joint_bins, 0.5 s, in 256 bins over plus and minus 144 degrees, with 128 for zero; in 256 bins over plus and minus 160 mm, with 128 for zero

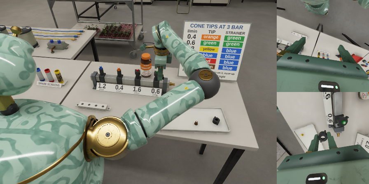R joints 124 62 -102 92 -121 123 -97, 499 -392 164, -1 0 -100, 99 -11 -1, 28. L joints 156 41 -89 111 -87 137 -153, 291 166 372, 1 1 -100, 0 100 1, 110. Torso joints 282. Base. Camera -195 -344 674, 75 6 -66, 5 -100 -4

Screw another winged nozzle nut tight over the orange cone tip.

127 107 127 114 136 124 86 52 128 128 128 128 128 128 128 255 128 128 128 128
